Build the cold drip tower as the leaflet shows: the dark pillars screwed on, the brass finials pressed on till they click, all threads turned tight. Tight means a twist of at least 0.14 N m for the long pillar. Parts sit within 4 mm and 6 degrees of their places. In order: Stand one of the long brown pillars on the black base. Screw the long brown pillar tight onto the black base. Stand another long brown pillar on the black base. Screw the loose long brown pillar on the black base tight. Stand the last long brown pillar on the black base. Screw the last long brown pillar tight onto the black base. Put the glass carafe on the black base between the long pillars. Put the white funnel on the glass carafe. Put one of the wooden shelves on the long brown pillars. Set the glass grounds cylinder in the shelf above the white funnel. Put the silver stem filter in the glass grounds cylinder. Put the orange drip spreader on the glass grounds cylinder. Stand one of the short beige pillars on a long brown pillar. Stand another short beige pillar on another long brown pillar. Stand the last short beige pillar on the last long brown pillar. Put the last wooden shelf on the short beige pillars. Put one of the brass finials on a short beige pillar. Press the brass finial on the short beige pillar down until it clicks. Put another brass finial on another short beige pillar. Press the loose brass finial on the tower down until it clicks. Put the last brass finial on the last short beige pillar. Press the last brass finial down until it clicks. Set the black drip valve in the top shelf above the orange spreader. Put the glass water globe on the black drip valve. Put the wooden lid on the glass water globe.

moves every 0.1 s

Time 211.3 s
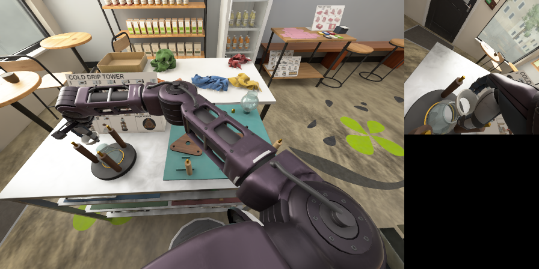C552 R395596319500600500407500537050t512507605i520570605m505570605r492536547l482535543e484551311 E472552

R502517499
R502520498
R502521499500501501500
R501519499t502508500
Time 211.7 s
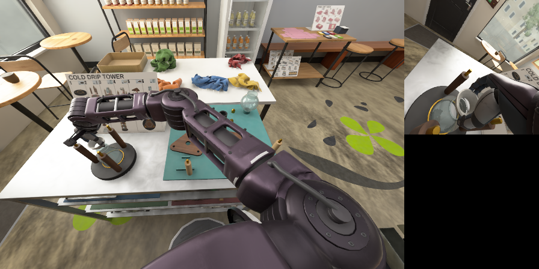C552 R395605319499600500407500538050t512507605i520570605m505570605r492536547l482535543e485556311 E472552

R500514499500500500500
R500510498
R500508498
R500507499
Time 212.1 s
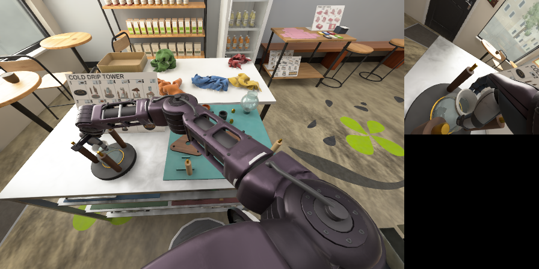C552 R395610319499600499407500538050t514507605i520570605m505569606r492536547l482535543e485559310 E472552

R500504499e500498500
Re499498500
Rt499508499
hold
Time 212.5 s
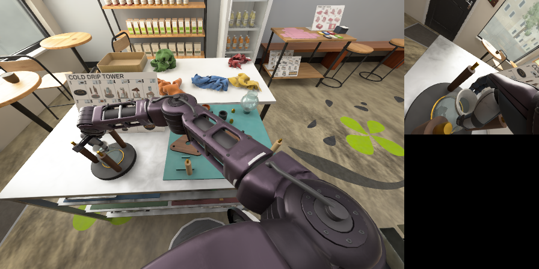C552 R395611319499600499407500538049t514507605i520570605m505569605r492536547l482535543e484559310 E472552

hold
hold
Rt500504500i500498500m500498500
Rt501500500i500501500m500499500
Rt500498500i500502500m500502500
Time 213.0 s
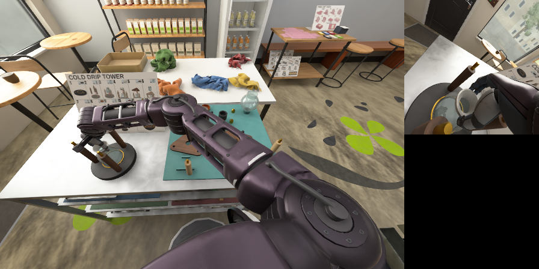C552 R395611319499600500407500538050t513507604i520570605m505570606r492536547l482535543e484559310 E472552

Rt500496500i500504500m500505500
Rt500490500i500510500m500512500r500500501l500500501
Ri500510500m500511500r500500503l501497503
Rt500494500r500499503l500499504
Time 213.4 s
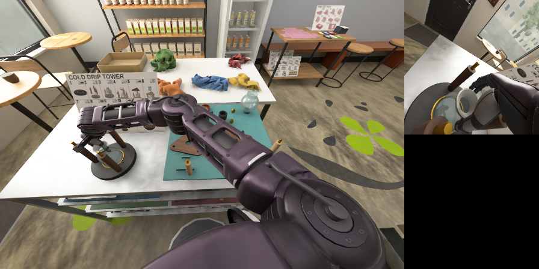C552 R395611319499600499407500538068t513498604i520579606m505579606r492536548l482535544e484559310 E472552

Rr500498505l500499505
Rr500499503l500500504
Rr500500503l501499503
Rr500500502l501499502
